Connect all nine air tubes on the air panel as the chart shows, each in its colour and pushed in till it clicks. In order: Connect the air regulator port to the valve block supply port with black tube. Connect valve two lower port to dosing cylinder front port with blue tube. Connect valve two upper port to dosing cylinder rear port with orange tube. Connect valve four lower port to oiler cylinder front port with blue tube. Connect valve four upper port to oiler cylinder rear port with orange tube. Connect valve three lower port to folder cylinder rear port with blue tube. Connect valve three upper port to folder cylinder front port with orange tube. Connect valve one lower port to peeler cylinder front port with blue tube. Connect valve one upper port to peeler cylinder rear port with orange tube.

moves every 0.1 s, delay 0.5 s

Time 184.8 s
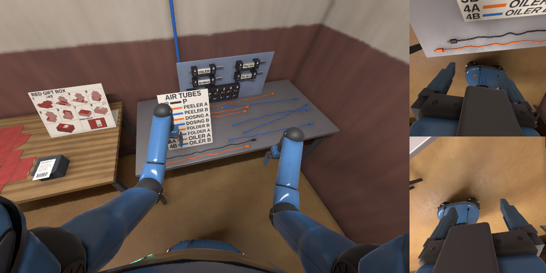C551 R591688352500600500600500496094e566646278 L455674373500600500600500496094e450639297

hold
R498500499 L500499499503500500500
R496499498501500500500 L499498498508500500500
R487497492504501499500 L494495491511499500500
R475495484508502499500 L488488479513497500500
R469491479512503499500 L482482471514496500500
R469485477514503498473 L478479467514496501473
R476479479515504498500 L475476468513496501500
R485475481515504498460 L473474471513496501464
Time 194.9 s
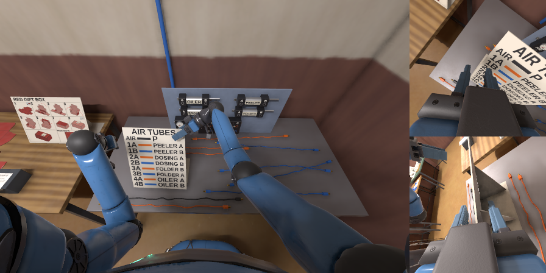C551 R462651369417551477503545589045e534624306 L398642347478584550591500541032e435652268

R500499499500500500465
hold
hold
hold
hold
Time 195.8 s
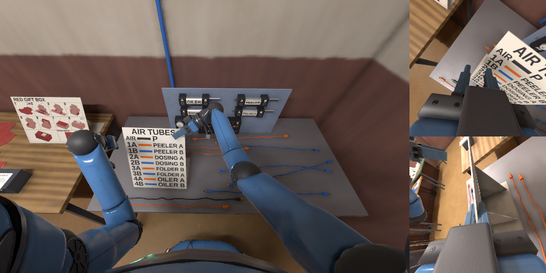C551 R462651369417551477503545589007e534624306 L398642347478584550591500541032e435652268

R471500503502499499500
R468500504
R471500503
R479501502
R489500501
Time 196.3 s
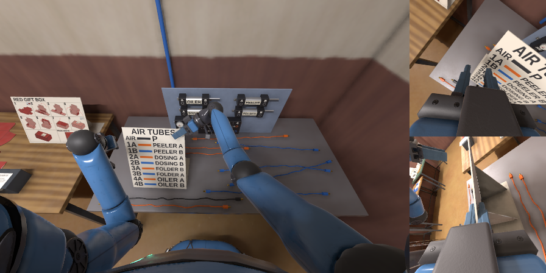C551 R460651369417551476503546589007e533623307 L398642347478584550591500541032e435652268

R497500501502500500500
hold
hold
hold
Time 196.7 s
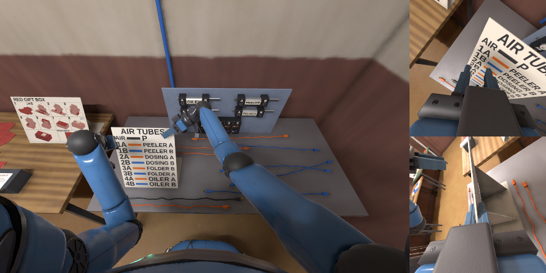C551 R448651370418551475502546589007e526615310 L398642347478584550591500541032e435652268

hold
R500500500502500499537
hold
hold
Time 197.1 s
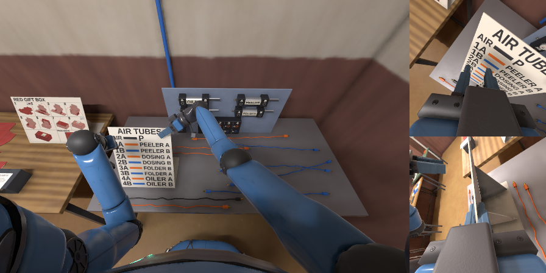C551 R445651370417551475502546589007e524613311 L398642347478584550591500541032e435652268

hold
hold
hold
hold
hold
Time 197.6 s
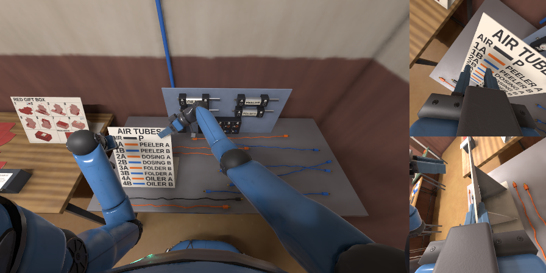C551 R445651370418551476502546589007e524613311 L398642347478584550591500541032e435652268

R505497502
R513492504
R521487506
R526484507
R525484506500503499500
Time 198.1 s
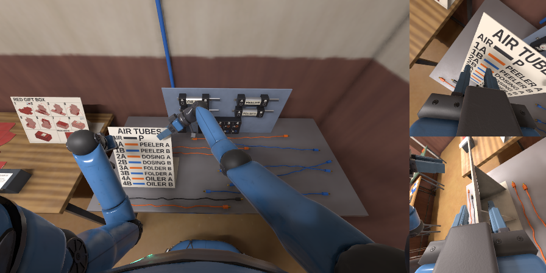C551 R445651370418552476502545590044e524613311 L398642347478584550591500541032e435652268

R521488504499509497500
R516493501498514496500
R511496499499516495500
R507499497499516494500
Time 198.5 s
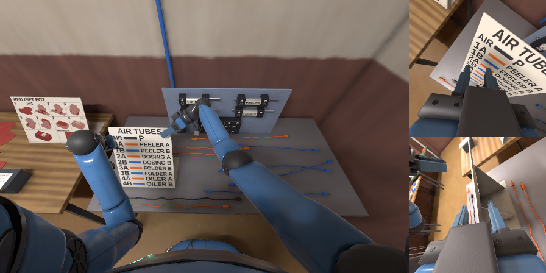C551 R450648372418552476502544590044e527615311 L398642347478584550591500541032e435652268

R504500497499516494500
R503501498499517494500
R503501497499517494500
R504501497499517494497
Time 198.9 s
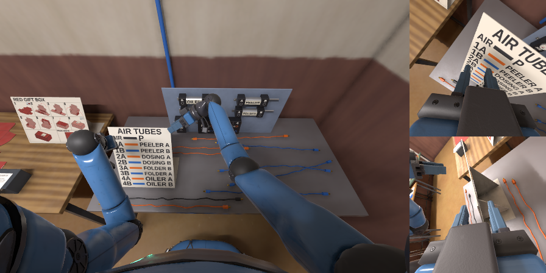C551 R460643374418555486516545588044e532623307 L398642347478584550591500541032e435652268

R504500497499517494500
R503500497499517494500
R502500497499517494500
R502501496498517494497
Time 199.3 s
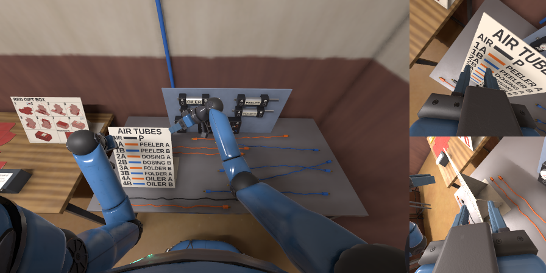C551 R462643373422563507542543580044e533632298 L398642347478584550591500541032e435652268

R503500497499517494500
R503500497499516494500
R503501496499516494500
R503501496499517494496
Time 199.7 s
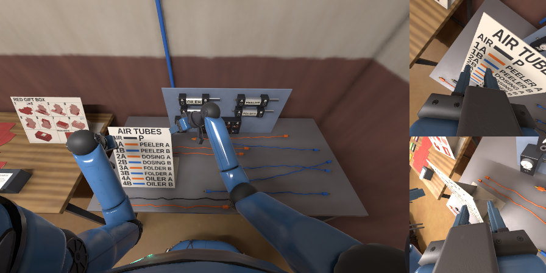C551 R464643372433570525565539565041e532637291 L398642347478584550591500541032e435652268

R503500496499517494500
R503500496499517494500
R503500496499517494500
R504500496499517494500
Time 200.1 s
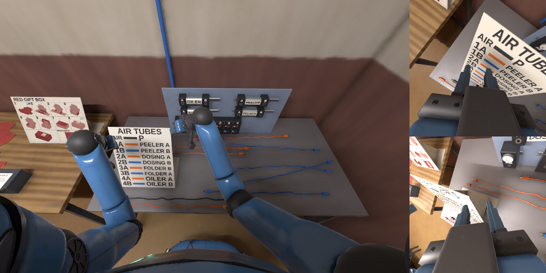C551 R465643370448576539583534544038e528639287 L398642347478584550591500541032e435652268

R504501496498517493500
R504501495498517493497
R504500495499517494497
R504500495499517494497
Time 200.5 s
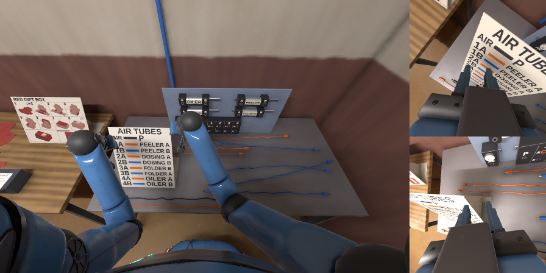C551 R467643369467581549594526520034e524639284 L398642347478584550591500541032e435652268

R504501495499517494500
R505500495499517494500
R505500494499517494500
R504500495499516494500
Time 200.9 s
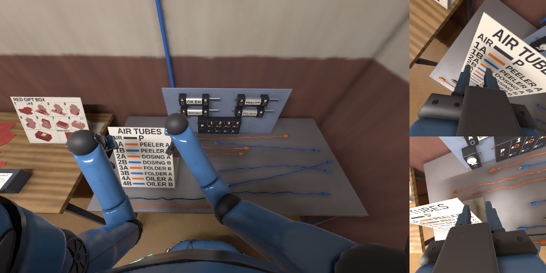C551 R468644367489584553598517494034e518636283 L398642347478584550591500541032e435652268

R503501495498514494500
R503500496499510496500
hold
hold
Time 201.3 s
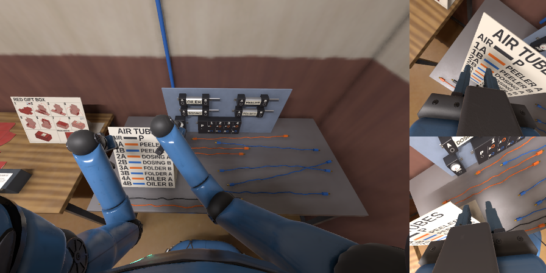C551 R470644365511585552594508468034e512633283 L398642347478584550591500541032e435652268

hold
R496499492
R493499485
R492502484
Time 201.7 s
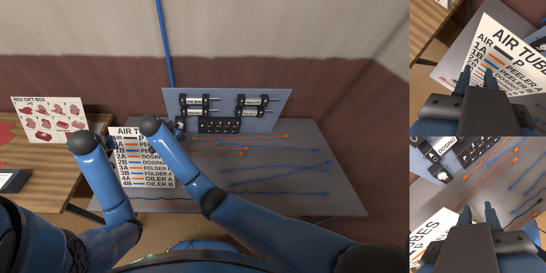C551 R472644363528584547586500449031e508629285 L398642347478584550591500541032e435652268

R493506487
R496505493
hold
hold
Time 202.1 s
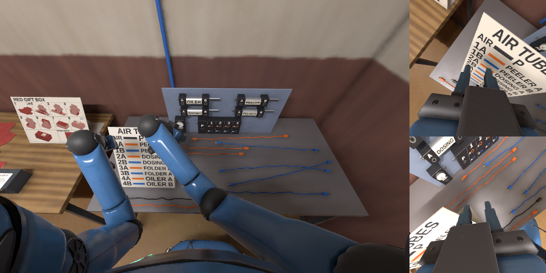C551 R472644362528584547586500448031e507629284 L398642347478584550591500541032e435652268

hold
hold
B501504501
B504515504
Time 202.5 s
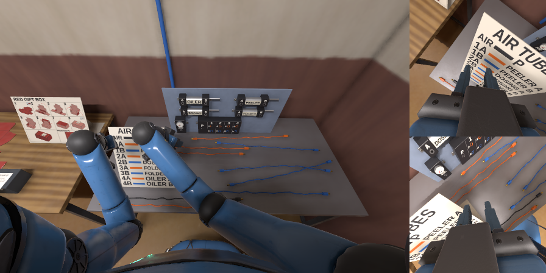C551 R469646356528584547586500449031e507631281 L398642347478584550591500541032e435652268

B507528508
B509535510
B508532508
L496502501500500499500 B505520505
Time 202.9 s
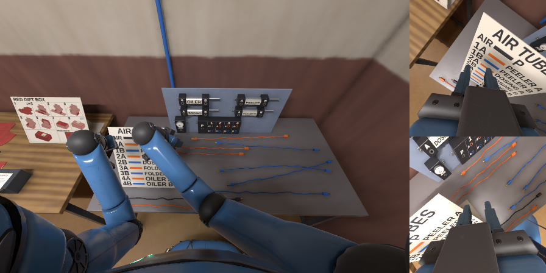C551 R469646356528584547586500449031e506631281 L398642347478584550591500541032e435652268

hold
hold
hold
hold
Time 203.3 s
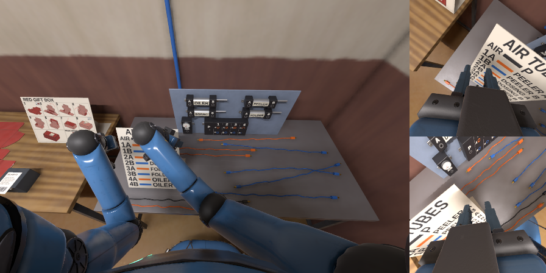C551 R468646356528584547586500449031e505631281 L398642347477583550591501541032e433652269

hold
hold
hold
hold
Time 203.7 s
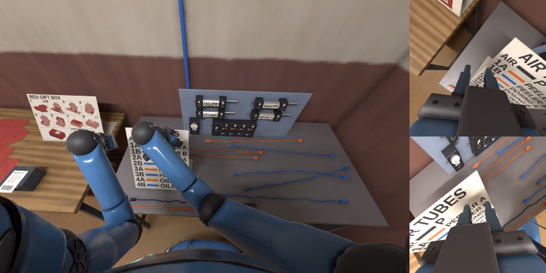C551 R469646356529584547586499448031e507631281 L399643347478584550591499541032e436652268

hold
hold
R509505498501502501500 L501501496500497500500 B500500500
R517511495501504501500 L500504493500493499500
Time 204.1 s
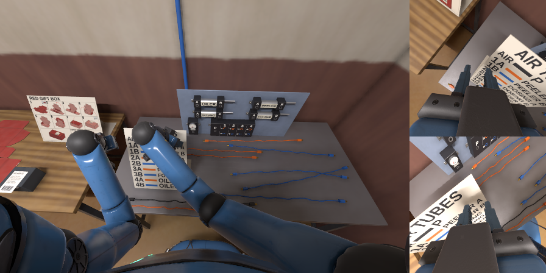C551 R469646356528584547586500449031e507631281 L399643347478584550591500541032e435652268

R528516492502506502500 L503506489499490499500
R537519489503507502500 L506507485499487499500
R543521487502509502500 L507508483499486499500
R545522486502510503500 L507509483500486500500
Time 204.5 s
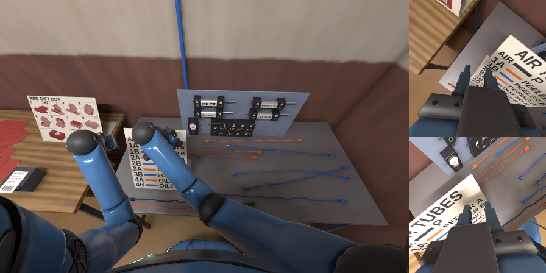C551 R468646356528584547586500448031e506631281 L398642347478584550591500541032e434652269

R544522486501511502500 L506512484499485500500
R543522485500511502500 L504515484499485499500
R542522484500512502500 L504518485499486498500
R542522483500513501500 L504519485499486499500
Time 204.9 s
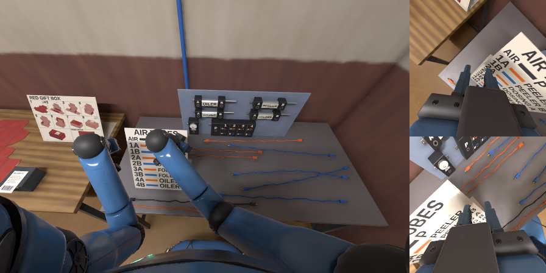C551 R479651353529583547582503443031e516639276 L400645343473584546586499551032e439653264

R543522483500514501500 L505520486499486499500
R543522482500514502500 L505523486499486499500
R542521480499514502500 L504526486499486499500
R541521479498515501500 L504528487500486499500
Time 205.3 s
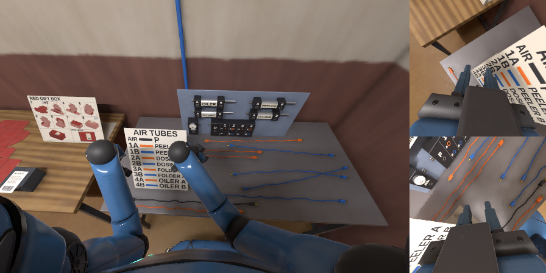C551 R500662346533584543570508429031e529648267 L402650335463585537570499572032e442655257

R540523478498516501500 L503530488500486499500
R539524477497516501500 L502532489499487499500
R536525477496516501500 L502534489499488499500
R533525477496517500500 L502536489499489499500
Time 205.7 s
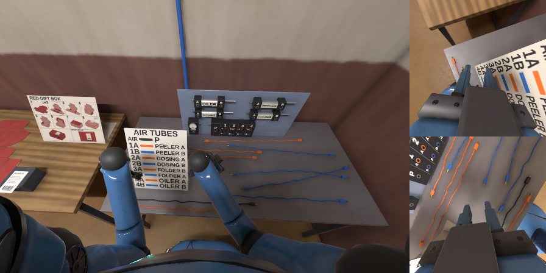C551 R519672339539585536554510416031e540653258 L404660328458586527552499585032e445656249

R530526476496517499500 L502537491499489499500
R527527476495516500500 L501538492500489499500
R524528477497515501500 L500539493500490499500
R522528478499514500500 L500539493500491499500
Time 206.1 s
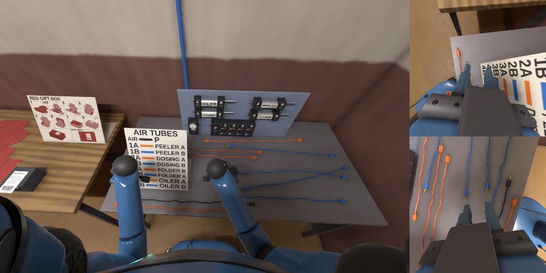C551 R538683329544587523532508406031e549655249 L406673323454587517533499594032e446656242

R516523482499510500500 L501532495500493500500
R510516488499506501500 L500522497500496500500
R505508494500503500500 L500510499
hold
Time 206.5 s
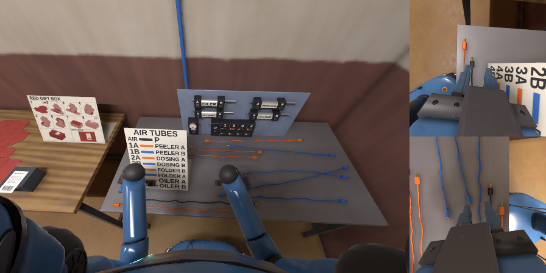C551 R550693319547588507510503401031e553656242 L406688319453588509518500598032e447655237

R499499500500500500500 L500500500
hold
hold
hold
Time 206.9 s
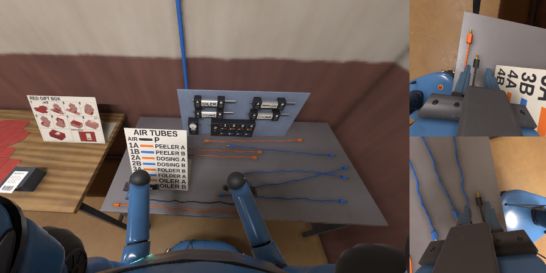C551 R558704311547588496492500400031e555656236 L406704317453588503506500600032e447655236

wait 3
R503509500500498495500 L496507500500499505500
R505517500499497489500 L492516500500498511500
R505521501499496487500 L491520500500499513500
R504521501499496488500 L492520500501499511500
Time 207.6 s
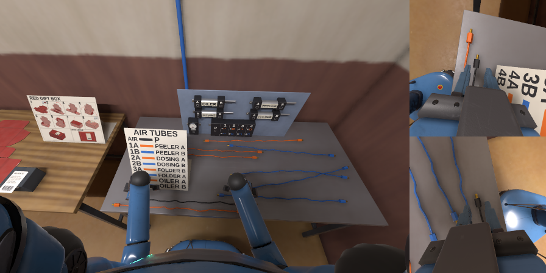C551 R559705310547588496490500401031e555656236 L406705317453588503505500600032e447655236

R504518500499498493500 L494517500501499507500
R503514500500499497500 L497514499500500504500
R502512500 L498513499
R501510500 L499512500
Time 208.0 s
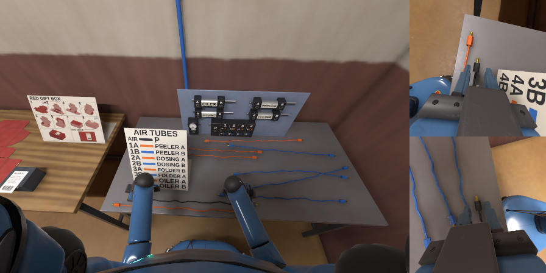C551 R560710310556583496493500400031e555656237 L404710317444583502503500600032e447655237

R500506500 L499507500
L500502500
hold
R500500500500500500469 L500499500500500500468
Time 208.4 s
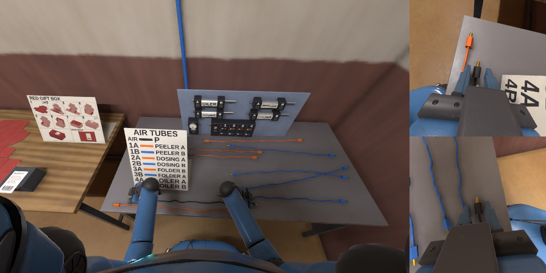C551 R562718310564577498496500400031e554656239 L402717316436577501503500600032e447655238

hold
hold
L500500500
hold
hold
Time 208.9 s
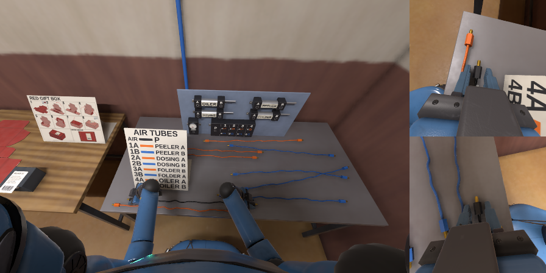C551 R562720310564577498496500400031e554656240 L401720316436577501503500600032e446656238

hold
hold
R500489500 L500489500
R500476500500499500500 L501476501500501500500
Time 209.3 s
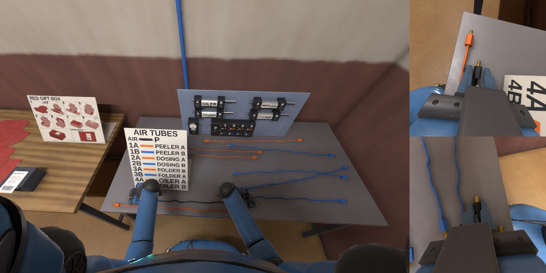C551 R562720310564577498496500400016e554656240 L401720317436577501503500600018e446656239

R498466501501495500500 L501466502499505501500
R496460503501491500500 L502460503499509502500
R494459505501487501500 L503460504498512502500
R491462506502484501500 L504463506497515503500
R490464507502483501500 L505465507497517503500
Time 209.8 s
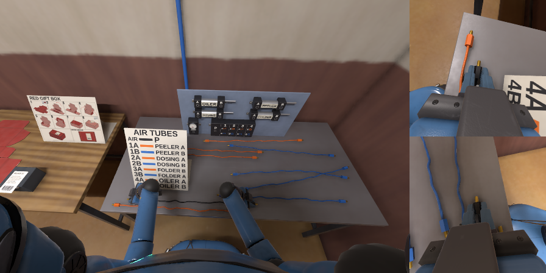C551 R562718310564577498497500400016e554656239 L401718316436577501503500600016e447655238

R490466508502483501500 L506466507498518503500
R488469508501484501500 L507469506498517503500
R486471508501484502500 L509471506497517503500
R483473509502483502500 L511473505497517503500
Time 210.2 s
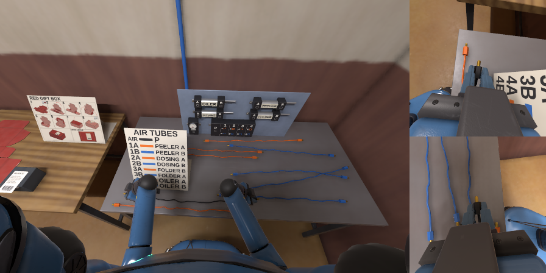C551 R560702312562578508510502400016e556656235 L402702318435576508515502599016e447655233

R481475510502483501500 L512474504498517503500
R479478510502484501500 L514476503498517503500
R478480511502485502500 L516478502497517503500
R476481511502485502500 L518480502497517503500
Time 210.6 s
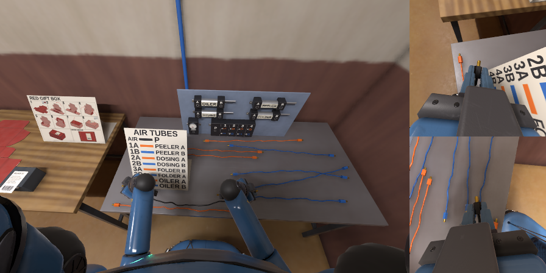C551 R555687315557578525535505406016e558655231 L405686321436573523541507591016e447654228

R474483512502484502500 L519482502497517502500
R473485513502484502500 L520483502498518502500
R471486513502484502500 L522484502498518503500
R469486515502484502500 L525485502497517503500
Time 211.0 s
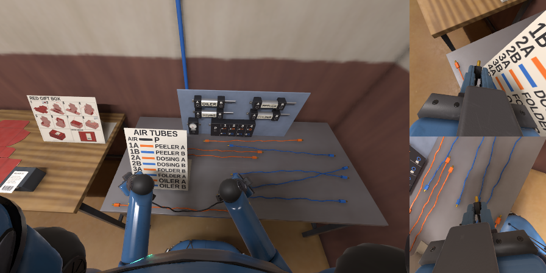C551 R547675319546579541557508419016e559655231 L411675323441572537563513577016e446653224

R467487518502484502500 L527487503497517503500
R465489521501483502500 L530489507498517502500
R462490523502482502500 L533491510498517502500
R461491525502483502500 L535493510497516502500
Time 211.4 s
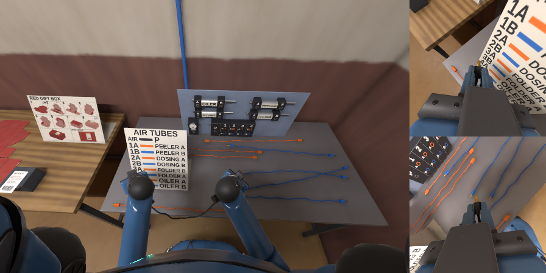C551 R535668325533579552575512435016e557655234 L419666324449571549580519556016e444652220

R461492526502483502500 L536496508497516502500
R461493527502483502500 L536497505498515502500
R462494526502484502500 L533498501498514502500
R470495521501487502500 L525499500498511502500
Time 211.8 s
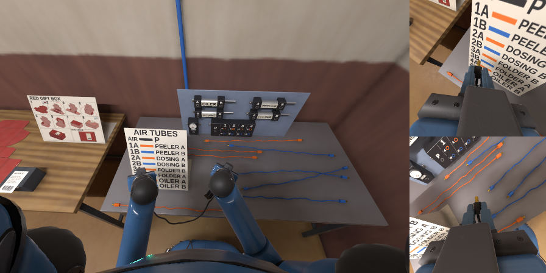C551 R523663331519578560587515453016e553656241 L430661325458571557590525535016e441652220

R480497515501491501500 L517500500499507501500
R491498507501496501500 L509500500
R498499501 L503500500500501500500
hold
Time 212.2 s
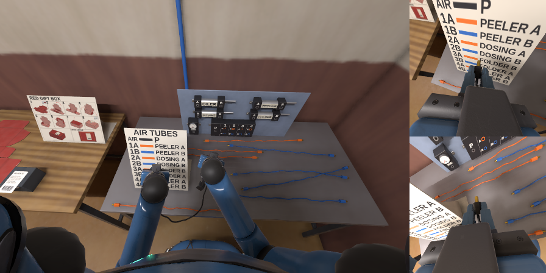C551 R503659344498576565596519481016e545655251 L448658329472572564595529509016e438653225

hold
R500500500
hold
hold
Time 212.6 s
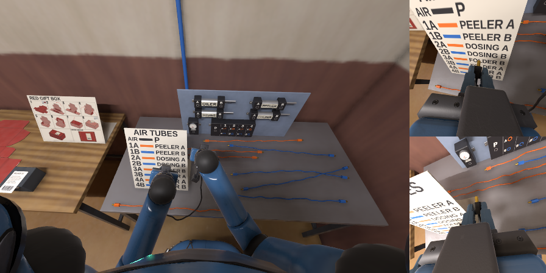C551 R493657351487575565598521495016e541653257 L456658329478573565595531497016e437654227

R500500500
hold
hold
hold
B505495500
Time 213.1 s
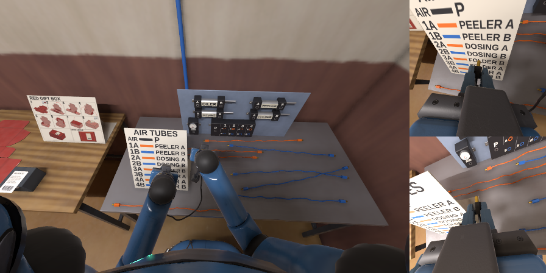C551 R493657351487575565598521495016e541653257 L456658329478573565595531497016e437654227

B512486500
L502500501 B520476500
B527468500
B533462500
B535459500
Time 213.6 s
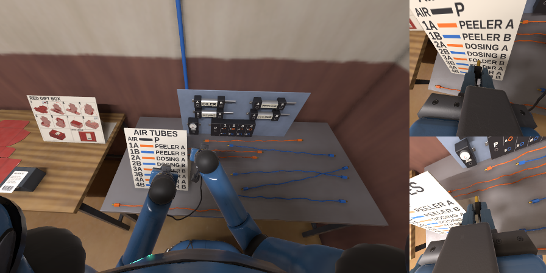C551 R493657351487575565598521495016e541653257 L456658329478573565595531497016e437654227

B534460501
B532463501
B528468500
B521475500
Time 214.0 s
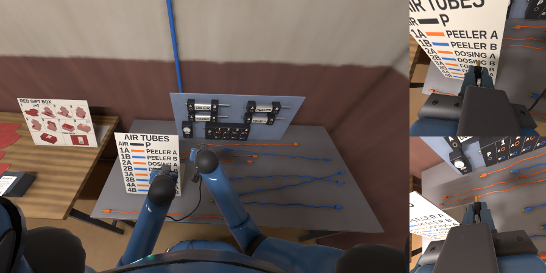C551 R494657351487575565598521495016e540653256 L456658329479572566595531497016e436654226

R498499499 B513484500
B506493500
hold
hold
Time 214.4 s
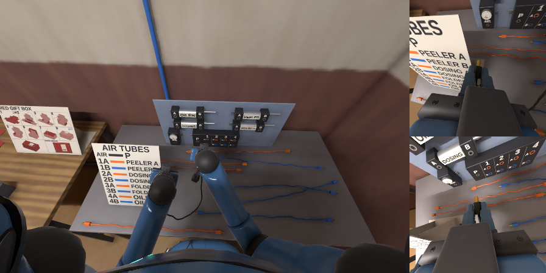C552 R493657351487575565598521495016e540653256 L455658328478573565595532497016e436654227

hold
hold
hold
hold
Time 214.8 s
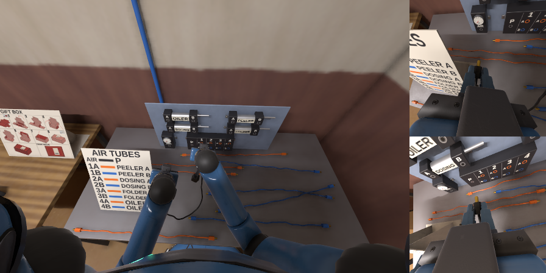C552 R493657351487575565598521495016e540653256 L455658328478573565595532497016e436654227

hold
hold
hold
hold
